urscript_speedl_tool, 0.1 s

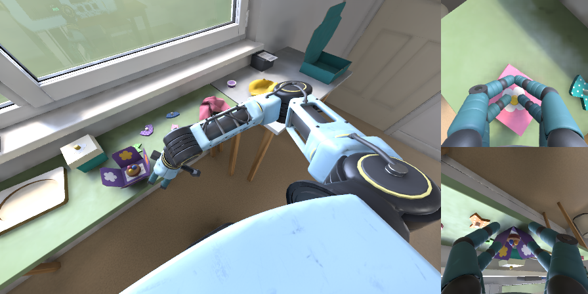R -194 455 211, -51 85 11, -22 0 -98, 44, tips 19 -30 131, 19 30 131, -19 30 131, -19 -30 131. L -824 479 -109, -45 89 1, 2 0 100, 0, tips 19 7 130, 19 -7 130, -19 -13 131, -19 14 131. Base. Camera 530, 0 82 57, 100 0 0

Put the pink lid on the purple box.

speedl(in_tool([0.000, 0.000, 0.000, 0.00, 0.00, 0.00]), a=5) # right
rq_move(154) # right
set_thumb([0.000, 0.000, 0.000]) # right
set_index([0.000, 0.000, 0.000]) # right
set_middle([0.000, 0.000, 0.000]) # right
set_ring([0.000, 0.000, 0.000]) # right
speedl(in_tool([0.002, 0.005, -0.017, 0.00, 0.00, 0.00]), a=5) # left
rq_move(255) # left
set_thumb([0.000, 0.000, 0.000]) # left
set_index([0.000, 0.000, 0.000]) # left
set_middle([0.000, 0.000, 0.000]) # left
set_ring([0.000, 0.000, 0.000]) # left
set_base([0.000, 0.000, 0.00])
